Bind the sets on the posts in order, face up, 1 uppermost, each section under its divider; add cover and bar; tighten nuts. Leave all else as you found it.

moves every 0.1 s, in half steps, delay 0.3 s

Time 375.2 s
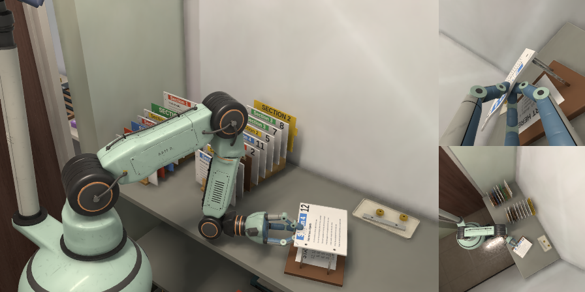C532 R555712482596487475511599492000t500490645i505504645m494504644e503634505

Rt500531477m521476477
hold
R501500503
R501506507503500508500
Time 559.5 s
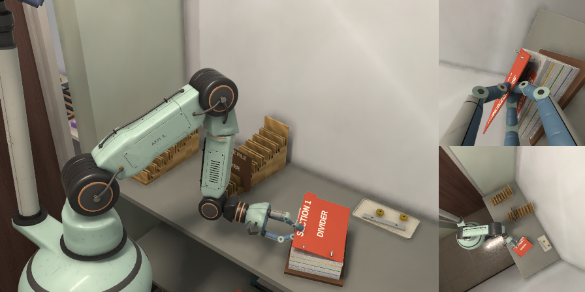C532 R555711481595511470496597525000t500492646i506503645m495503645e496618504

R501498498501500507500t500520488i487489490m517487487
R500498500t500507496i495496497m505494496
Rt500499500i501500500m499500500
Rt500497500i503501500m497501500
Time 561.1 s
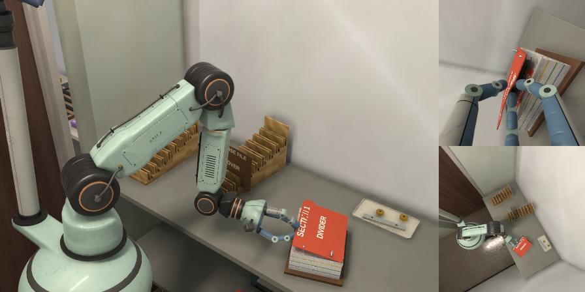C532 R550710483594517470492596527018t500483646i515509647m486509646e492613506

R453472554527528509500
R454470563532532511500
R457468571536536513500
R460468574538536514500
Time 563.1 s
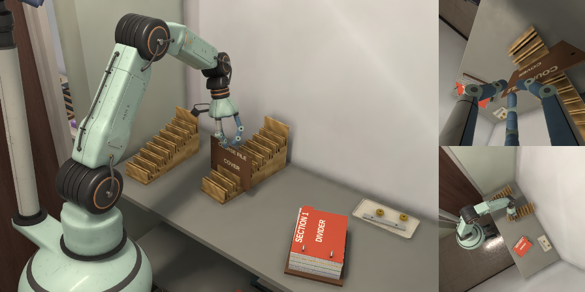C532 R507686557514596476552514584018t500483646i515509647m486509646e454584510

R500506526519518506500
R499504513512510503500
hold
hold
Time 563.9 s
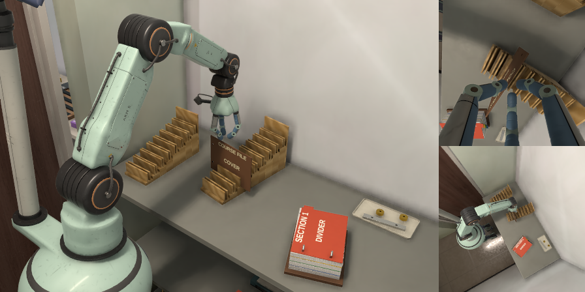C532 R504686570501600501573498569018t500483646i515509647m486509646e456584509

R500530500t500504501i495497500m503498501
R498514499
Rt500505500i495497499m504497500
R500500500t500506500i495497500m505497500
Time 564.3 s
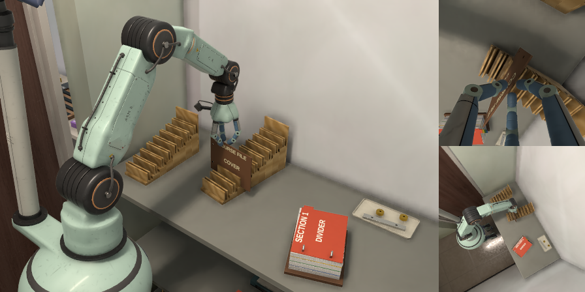C532 R504694570501600501573498568018t500483646i515509647m486508646e458587511

Rt500506500i495497500m505497500
Rt500500499i495497500m501499500
Rt500507496i492495495m508495495
Rt500520488i478486482m522486483
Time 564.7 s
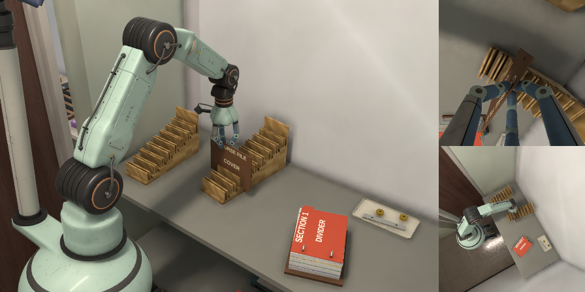C532 R504695570501600501573498568007t500489647i509506647m490506647e458587511

Rt500530480i468481469m532481470
Rt500532477i467479465m534479466
R500496500i468479466m533479467
R500480500t500530478
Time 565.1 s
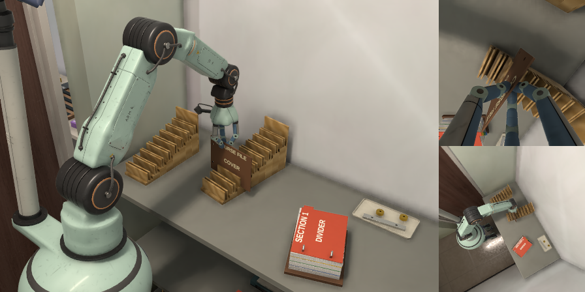C532 R504695570501600501573498568000t500491646i505505646m494505646e458587511

R500460500i468478467m532479468
R500440500
R501426498498500499500
R504430491492494499500
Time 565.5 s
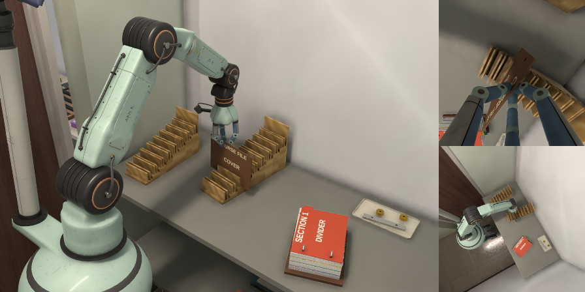C532 R504692570501600501573498568000t500492646i505505645m494505645e457585510

R508440482484486498500
R514452471474478495500
R521462461466474492500
R526472453463470491500
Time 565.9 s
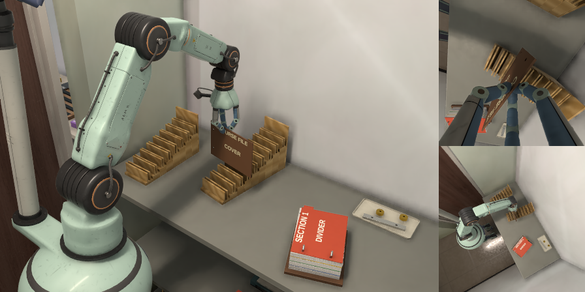C532 R505679569502600499572499569000t500492646i505505645m494505645e454582507

R529480445460466492500i469477467m531478468
R533490438458464491500
R535498432458464491500
R535506426456466490500
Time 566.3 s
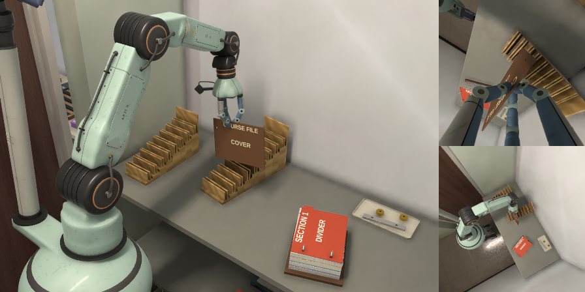C532 R510670558511596475555515582000t500492646i505505645m494505645e454583508

R539512423456464490500
R540518419458464491500
R543524414458464491500
R543528412456464490500
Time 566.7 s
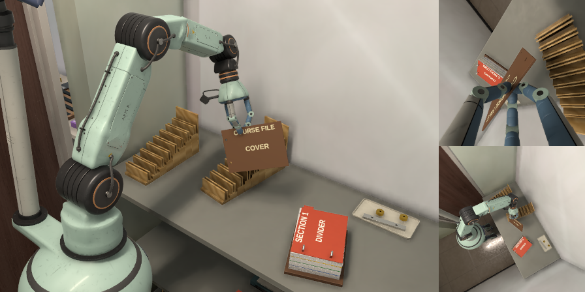C532 R519669542527583451534539585000t500491646i505505645m494505645e454583509

R543534412456464490500
R543538414458464491500
R543542412458464491500
R541544413458464491500t500530477i470476467m530477469
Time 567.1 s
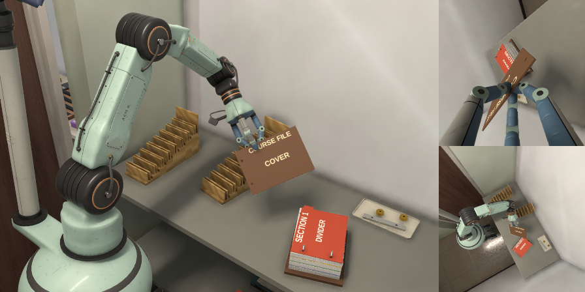C532 R528673526544566439518560578000t500491646i505505645m494505645e455583508

R538546414458464491500
R537548418458464491500
R534550423458464491500
R532550429458464491500
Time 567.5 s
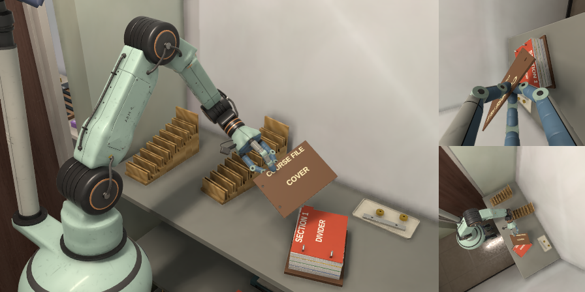C532 R538680507565542437504581558000t500491646i505504645m494505645e461586508

R528550434460464492500
R524548443464466493500
R519546449466470494500
R515544459472476495500
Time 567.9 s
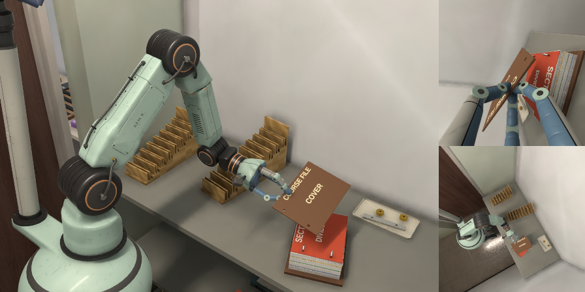C532 R547689491583518447498595530000t500491646i505504645m494505645e474595509

R511540470478482495500
R504534484488490497500
R500528496
R500516500
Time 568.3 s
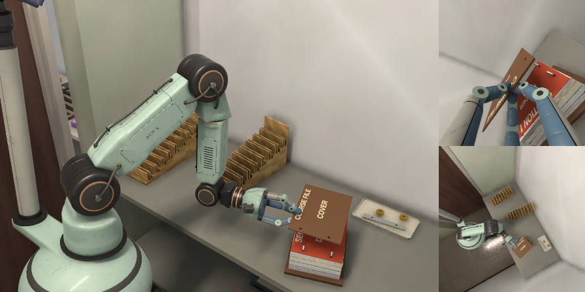C532 R553700480594502466499600503000t500491646i505504645m494505645e493613504

Rt500531477i471476468m529477470
hold
hold
R501510507504498502500
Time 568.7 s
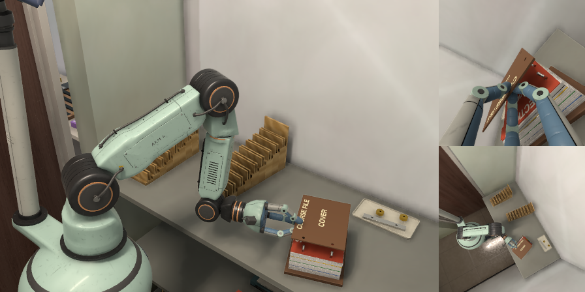C532 R553704479595500469500600499000t500491646i505504645m494505645e496618504

R504520510507496503500
R504524510507496503500
R503524508
R502522505502498501500
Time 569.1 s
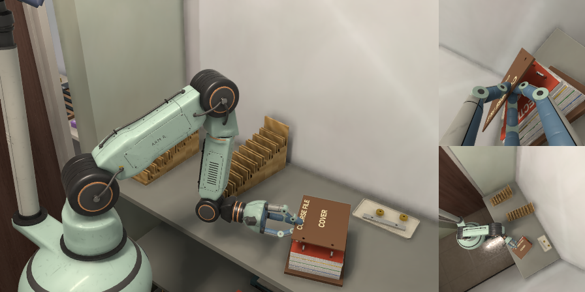C532 R553706480595501470499600501000t500491646i505504645m494505645e497619504

R502518501502500501500
R501510498503500503500
R500502500507500505500i472475469m528476471
R500496500509500504500
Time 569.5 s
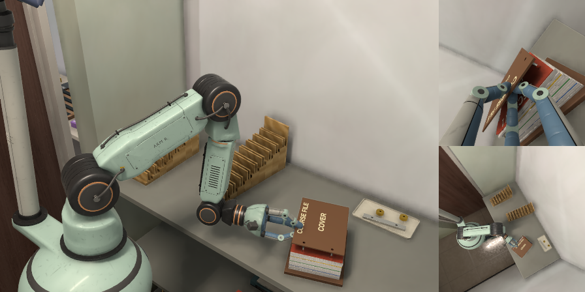C532 R554711481596503472498600504000t500491646i505504645m494505645e498623505

R497498501509500504500
R500498500509502504500
R502498501509502504500
R500498500506500502500
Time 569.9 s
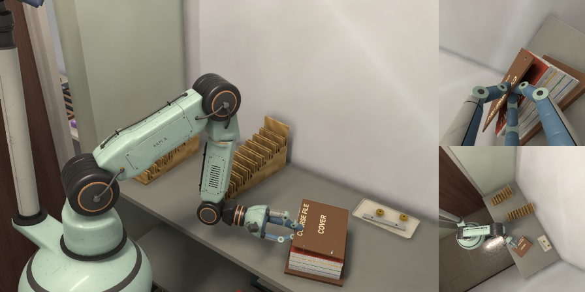C532 R554712481596508472495599509000t500491646i505504645m494504645e497620504

hold
hold
hold
hold
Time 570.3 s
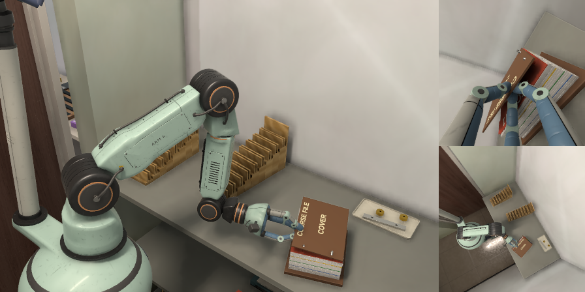C532 R554712481595512472492599514000t500491646i505504645m494504645e496618504

hold
R500498500501500503500t500531476m527476472
Rt500525483i476483479m523484481
R500500500t500509495i492492494m508493494
Rt500499500i501500500m499500500
Rt500497500i502501500m497501500
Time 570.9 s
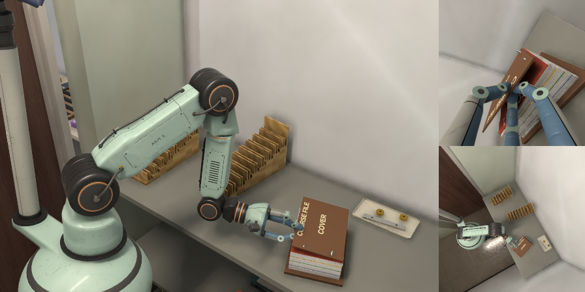C532 R554711481595513472491599515000t500491646i505504645m494504645e496617504

Rt500496500i504502500m496502500
Rt500494499i507503500m493502500
Rt500494500m492502501
Rt500497500m494501501
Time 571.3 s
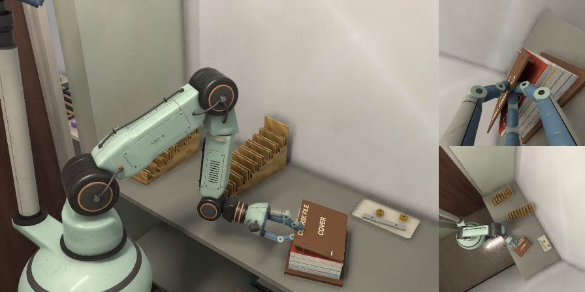C532 R554711481595513472491599515005t500488647i507506646m493507646e496617504

R498500499i504502501m497501501
R490500502t500501500
R477500508
R462492512m500499500
